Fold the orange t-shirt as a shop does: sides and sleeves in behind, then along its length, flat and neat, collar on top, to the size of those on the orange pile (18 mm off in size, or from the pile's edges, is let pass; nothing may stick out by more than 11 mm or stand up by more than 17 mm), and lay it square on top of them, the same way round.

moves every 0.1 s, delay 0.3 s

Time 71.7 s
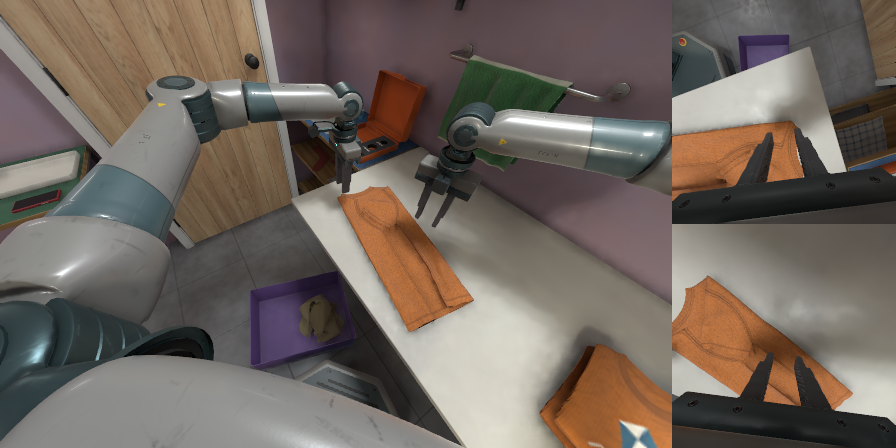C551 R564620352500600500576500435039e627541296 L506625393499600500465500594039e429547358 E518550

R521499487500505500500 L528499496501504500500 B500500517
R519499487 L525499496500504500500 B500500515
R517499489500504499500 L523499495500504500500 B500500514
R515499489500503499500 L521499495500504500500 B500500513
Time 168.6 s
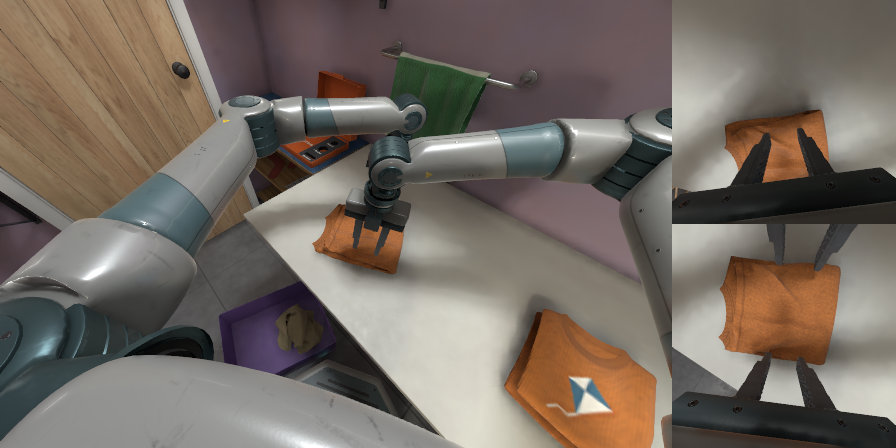C551 R517625333495600501594505466046e601542313 L532625372491599491594505466048e454556359 E518550

R464500511 L463501509498500499497
R467500510500500499500 L467501508498500499500
R471500509500500499500 L471500507498500499500
R476500507 L476500506
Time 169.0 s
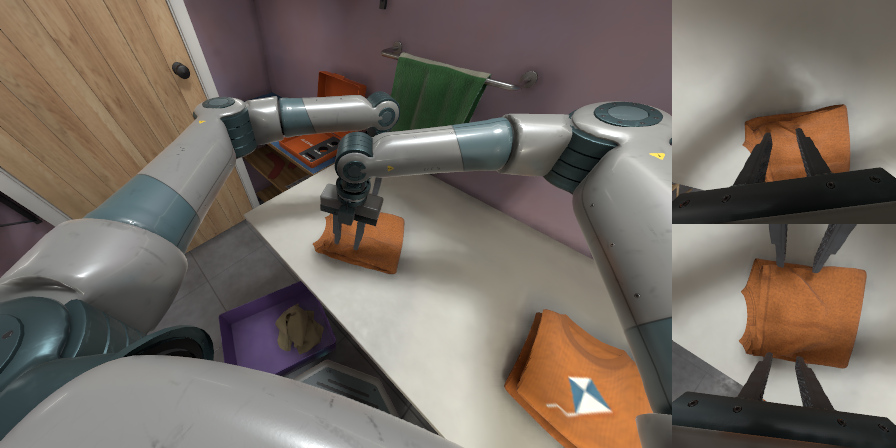C551 R505626337498600500594502466042e588543318 L519626375493599488594503466044e442557359 E518550

R481500506500500499497 L480499505499500499500
R488499504 L487500502
L493499501
R498499500 L498499499
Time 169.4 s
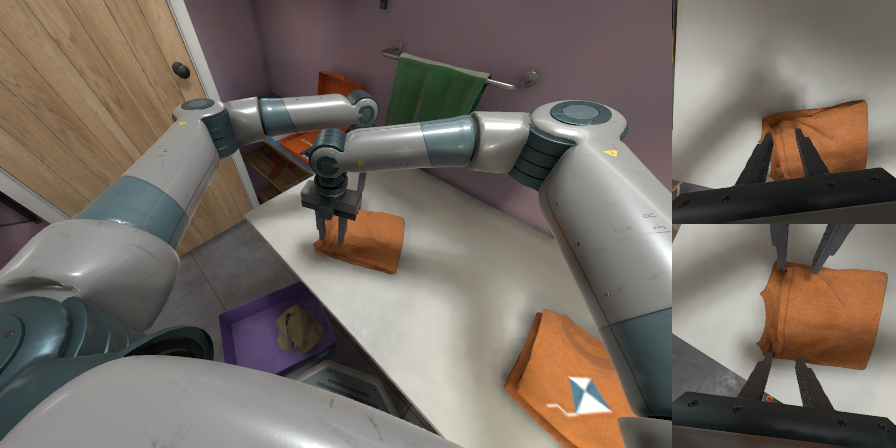C551 R495626340500600499594500466042e577544320 L509626378494599486594501466041e433557358 E518550

hold
hold
hold
hold
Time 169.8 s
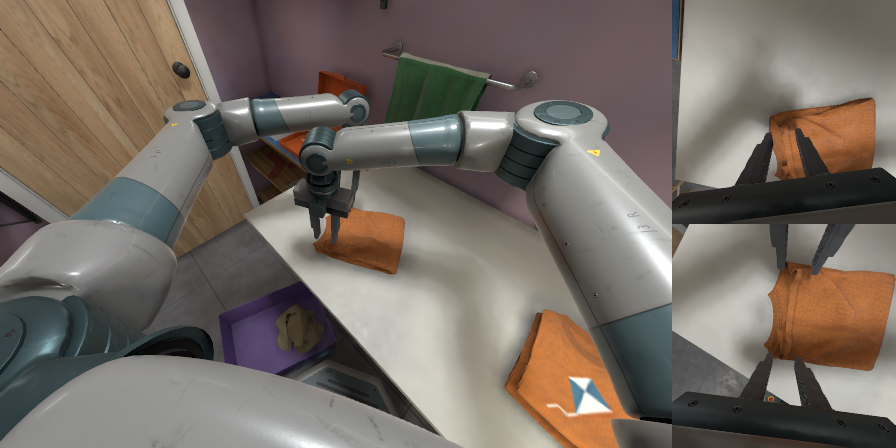C551 R492626341500600499594500466039e573544321 L506626379495599485594500466041e430558358 E518550

hold
hold
L502499499
hold
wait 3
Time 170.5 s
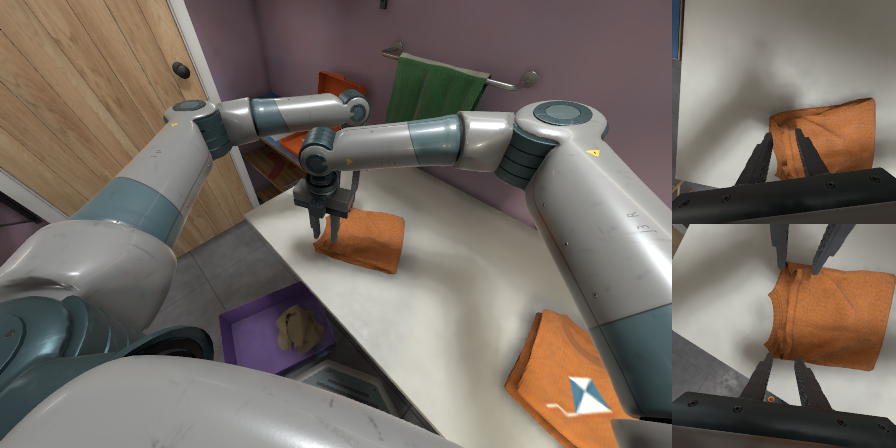C551 R492626341500600500594500466039e573544321 L506626379495599485594500466041e430557358 E518550

R501502499501500501500 L501502498501500501500
R501506499 L501505498501500502500
R502510499502500503500 L501510497502500503500
R502514498503500504500 L501513498503500504500
R503516498503500504500 L501516498503500504500
R503518498504500505500 L502518497504500505500
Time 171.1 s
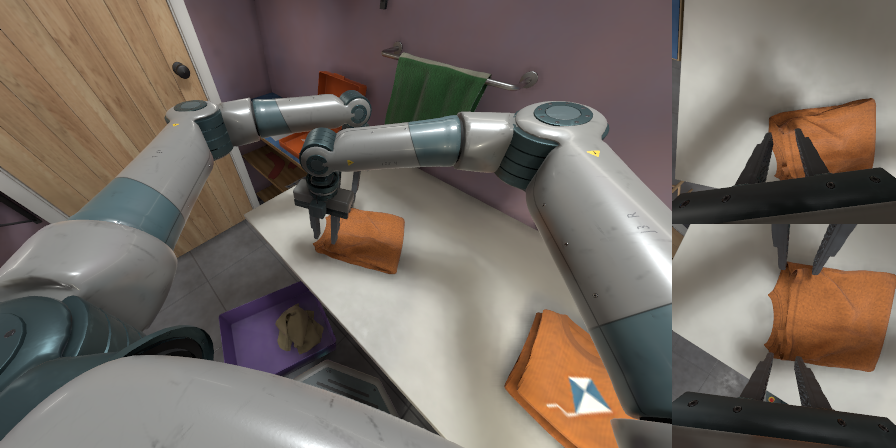C551 R492627341499600500594501466039e574544321 L506627379494599486594501466041e431558358 E518550

R503518499504500505500e513513498 L501518497504500505500
R502517499504500505500e512512498 L501518497504500505500
R502515498503500504500e511510498 L501515498503500504500
R502512498502500503500 L501512498502500503500
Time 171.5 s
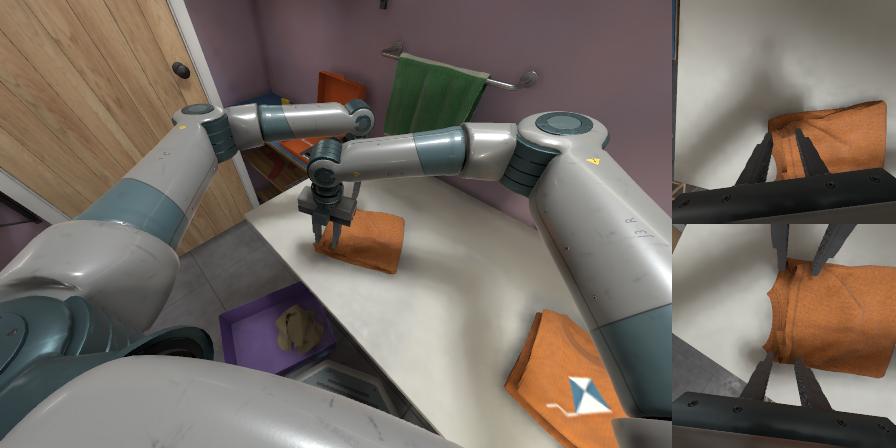C551 R493632341496600503594505466039e577548321 L506632379490599489594506466041e433560358 E518550

hold
R501503499 L500503499501500501500
hold
L501499499501500500497
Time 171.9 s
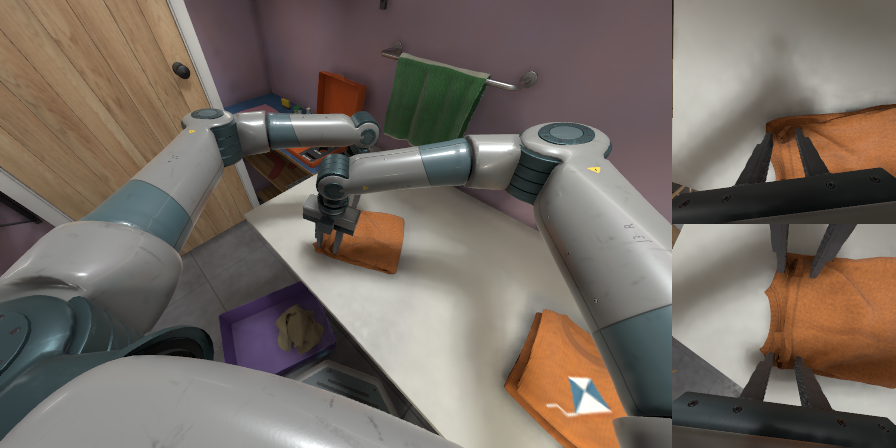C551 R493637341491599507594511466039e580551320 L506637378485599492593511466041e436562358 E518550

L501499499
L501499499500500500500
hold
hold
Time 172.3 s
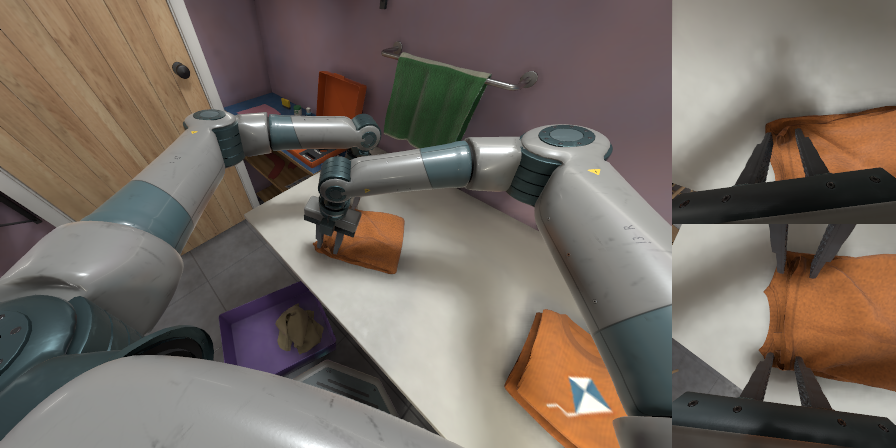C551 R493638341490599507593512466039e581551320 L506638378484599493593512466041e436562358 E518550

hold
hold
hold
hold
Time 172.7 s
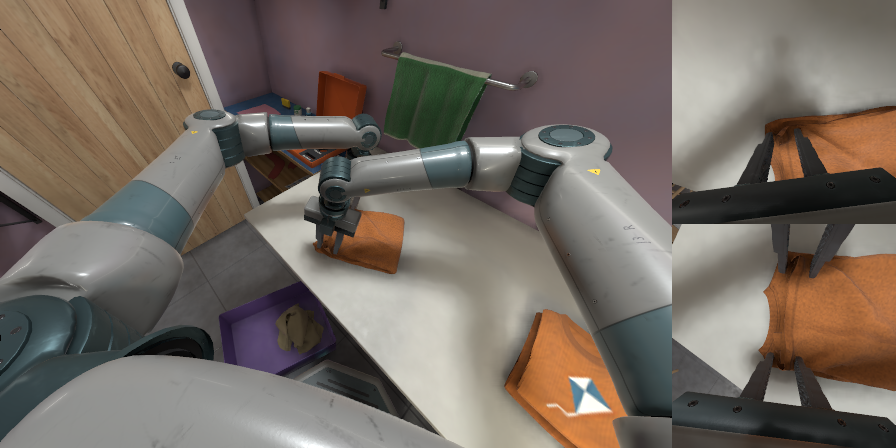C551 R493638341490599507593512466039e581551320 L507638378485599493593512466038e436562358 E518550

hold
R501500499
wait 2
R501499499501500500505
R499500500 L500500499
L500501498
L499502498
L499502498
R500500499 L500502499
R500500499500500501493 L501501499500500500496
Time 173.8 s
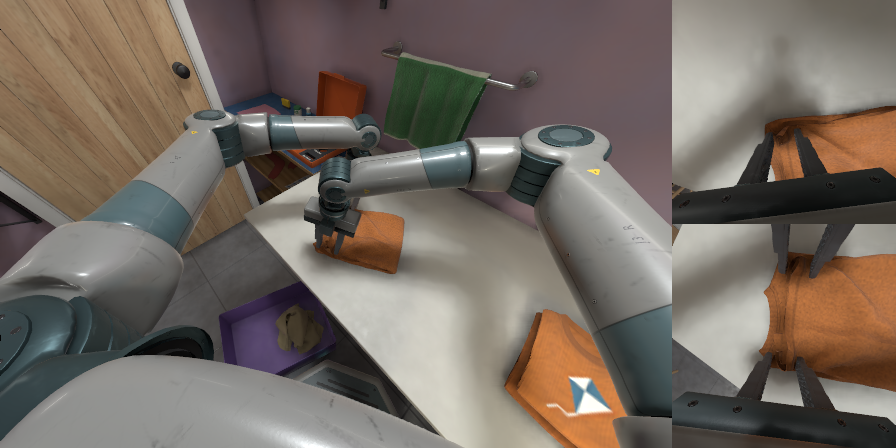C551 R493638341490599508593512466044e580552320 L507638378485599493593512466038e436562358 E518550

R502501498 L502501499
R503501498500500501495 L502501498500500501495
R504501498500500500500 L503501498
R504500498500500500496 L503501497500500501496
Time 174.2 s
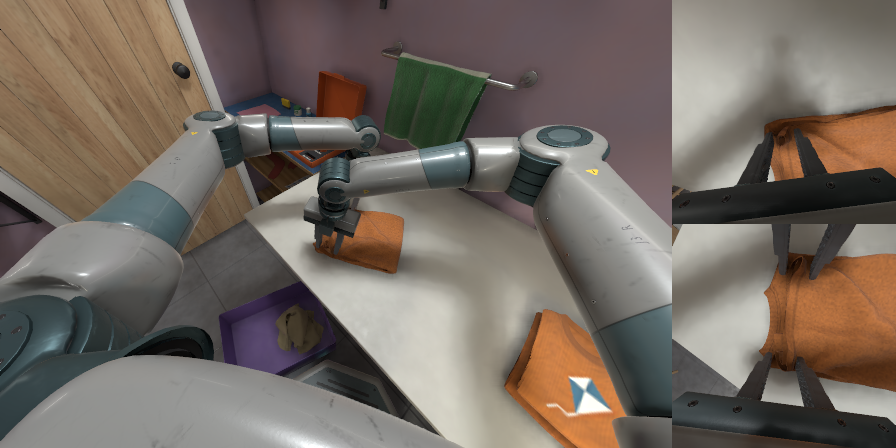C550 R493639342490599508593512466038e580552320 L506639378485599493593512466034e436563358 E518550

R504500498 L504501497
R504501498500500500494 L504501497500500500496
R504501498 L504501497
R504501498500500500496 L504501497500500500495
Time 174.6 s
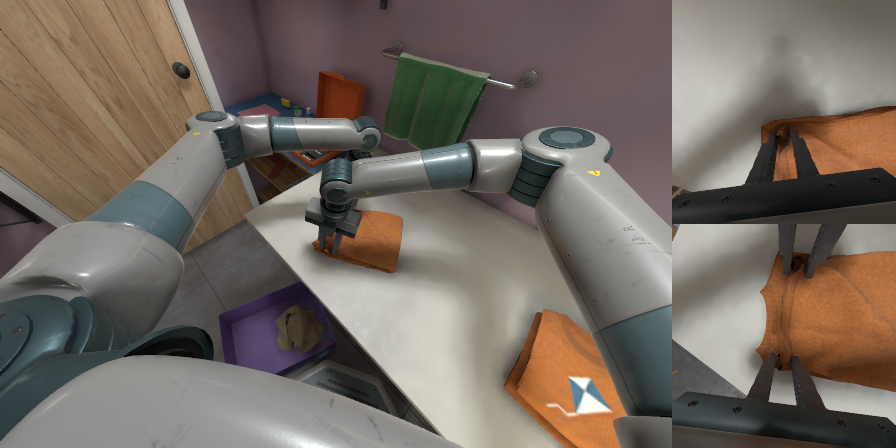C550 R494639341490599507593512466029e581552320 L507639378484598493593512466025e437563358 E518550

R504501497 L504502497
R504501497500500500495 L504501497500500500496
R504501497 L504501497
R504501498500500500496 L504501497500500500497
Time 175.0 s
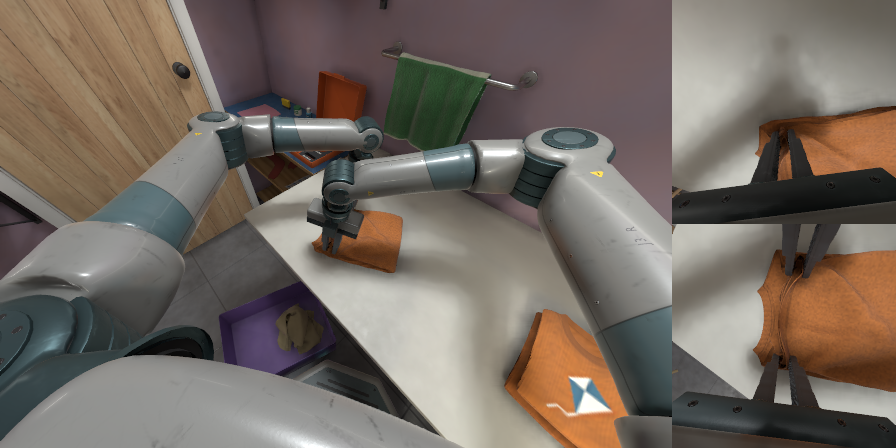C550 R495639341490599507593512466019e582552320 L508639378484598493593512466016e438563358 E518550

R504501498 L504502497
R504501498500500500497 L504502497500500500497
R504501497
hold
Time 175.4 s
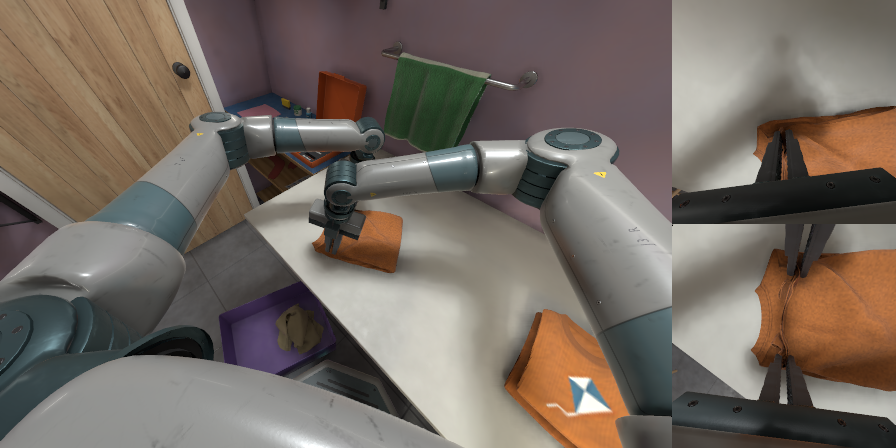C550 R496640341490599507593512466010e583552319 L509640377484599493593512466009e438563358 E518550

hold
R502501499
L501502498500500500490
R501501499
